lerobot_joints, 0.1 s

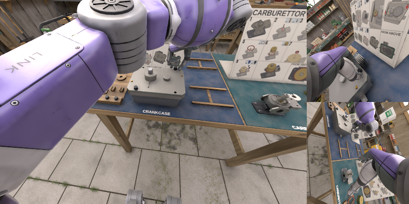R joints 80 138 -31 129 -47 46 137, 348 -386 242, 27 -32 -91, 76 65 0, 96, tips 15 -12 123, 21 106 124, 4 106 125, -13 107 122. L joints 131 -13 -96 46 69 -116 123, 597 -34 106, 1 6 -100, -31 -95 -6, 9, tips 15 -30 124, 15 -64 126, 6 -43 74, -10 -40 66. Torso joints 342. Base. Camera 186 10 353, 63 8 -77, 13 -99 0
{"right_j1.pos": 79.9, "right_j2.pos": 137.8, "right_j3.pos": -31.5, "right_j4.pos": 129.0, "right_j5.pos": -46.7, "right_j6.pos": 45.9, "right_j7.pos": 136.8, "right_grip.pos": 100, "right_thumb_x.pos": 15.0, "right_thumb_y.pos": -12.1, "right_thumb_z.pos": 123.1, "right_index_x.pos": 21.1, "right_index_y.pos": 105.7, "right_index_z.pos": 124.2, "right_middle_x.pos": 4.0, "right_middle_y.pos": 106.3, "right_middle_z.pos": 125.3, "right_ring_x.pos": -12.5, "right_ring_y.pos": 106.7, "right_ring_z.pos": 121.6, "left_j1.pos": 131.4, "left_j2.pos": -13.2, "left_j3.pos": -95.7, "left_j4.pos": 46.4, "left_j5.pos": 69.0, "left_j6.pos": -115.7, "left_j7.pos": 123.1, "left_grip.pos": 9, "left_thumb_x.pos": 14.8, "left_thumb_y.pos": -29.7, "left_thumb_z.pos": 124.3, "left_index_x.pos": 15.5, "left_index_y.pos": -64.1, "left_index_z.pos": 125.8, "left_middle_x.pos": 6.1, "left_middle_y.pos": -43.5, "left_middle_z.pos": 74.2, "left_ring_x.pos": -9.9, "left_ring_y.pos": -40.3, "left_ring_z.pos": 66.0, "t1.pos": 341.5, "forward.pos": 0.0, "left.pos": 0.0, "turn_left.pos": 0.0}

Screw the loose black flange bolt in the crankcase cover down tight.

{"right_j1.pos": 79.9, "right_j2.pos": 137.8, "right_j3.pos": -31.5, "right_j4.pos": 129.0, "right_j5.pos": -46.7, "right_j6.pos": 45.9, "right_j7.pos": 136.8, "right_grip.pos": 100, "right_thumb_x.pos": 14.9, "right_thumb_y.pos": -12.0, "right_thumb_z.pos": 123.1, "right_index_x.pos": 21.1, "right_index_y.pos": 105.6, "right_index_z.pos": 124.2, "right_middle_x.pos": 3.9, "right_middle_y.pos": 106.3, "right_middle_z.pos": 125.3, "right_ring_x.pos": -12.6, "right_ring_y.pos": 106.7, "right_ring_z.pos": 121.6, "left_j1.pos": 131.3, "left_j2.pos": -13.5, "left_j3.pos": -95.8, "left_j4.pos": 45.6, "left_j5.pos": 68.9, "left_j6.pos": -115.5, "left_j7.pos": 122.7, "left_grip.pos": 3, "left_thumb_x.pos": 14.8, "left_thumb_y.pos": -34.7, "left_thumb_z.pos": 124.3, "left_index_x.pos": 15.5, "left_index_y.pos": -58.1, "left_index_z.pos": 125.8, "left_middle_x.pos": 6.3, "left_middle_y.pos": -43.4, "left_middle_z.pos": 74.3, "left_ring_x.pos": -9.9, "left_ring_y.pos": -40.1, "left_ring_z.pos": 65.8, "t1.pos": 341.5, "forward.pos": 0.0, "left.pos": 0.0, "turn_left.pos": 0.0}
